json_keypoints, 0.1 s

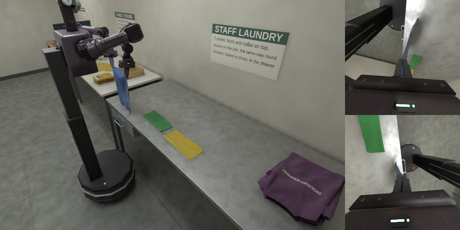R 313 -137 1150, -21 0 -98, -98 1 21, 2. L 318 148 1171, -18 -47 -86, 98 0 -21, 2. Base. Camera -225 -1499 1693, 48 69 -54, 81 -59 -4
{"right": {"points": [338.4, -136.2, 1267.5, 324.1, -136.8, 1147.9, 302.7, -136.7, 1152.5]}, "left": {"points": [339.9, 204.9, 1274.5, 328.5, 148.4, 1168.6, 307.1, 148.5, 1173.2]}, "base": [0.0, 0.0, 0.000]}

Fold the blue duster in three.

{"right": {"points": [338.6, -135.9, 1267.9, 325.2, -136.6, 1148.0, 301.7, -136.4, 1153.0]}, "left": {"points": [339.9, 205.2, 1274.6, 329.5, 148.6, 1168.7, 306.1, 148.6, 1173.7]}, "base": [0.0, -0.2, 0.000]}
